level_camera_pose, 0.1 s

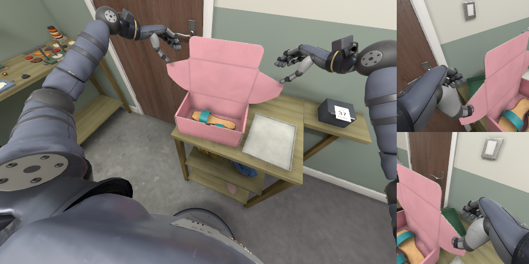R 294 288 469, -48 83 27, -3 -33 94, 57, tips 15 10 124, 21 82 126, 4 83 125, -12 84 121, -28 85 109. L -105 289 602, 55 84 -7, -59 32 -74, 57, tips 15 -10 124, 21 -82 125, 4 -83 125, -12 -84 122, -28 -85 109. Base. Camera 584, 0 82 58, 100 0 0
R573572367452583527497467594057t500500500i500500500m500500500r500500500l500500500 L474572400555584493441532426057t500500500i500500500m500500500r500500500l500500500 B500500500

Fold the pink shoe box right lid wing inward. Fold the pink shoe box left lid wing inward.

R572573368452583527496467594048t500506501i500496500m500496501r500495500l500495500 L474573400554584493441532426047t500494500i500505500m500505500r500505500l500505500
